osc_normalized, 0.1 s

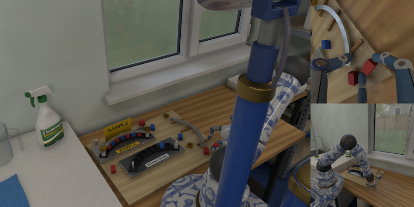R 374 -296 43, 57 16 -80, -77 -21 -60, 46, tips 0 -31 147, 27 16 146, -27 16 147. Base. Camera -281 491 905, 69 -47 -55, -56 -83 1

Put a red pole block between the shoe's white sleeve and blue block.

[0.000, 0.000, 0.000, 0.000, 0.000, 0.000, 0.39, 0.000, 0.013, 0.000, -0.007, -0.007, 0.000, 0.013, -0.007, 0.000, 0.000, 0.000, 0.000]
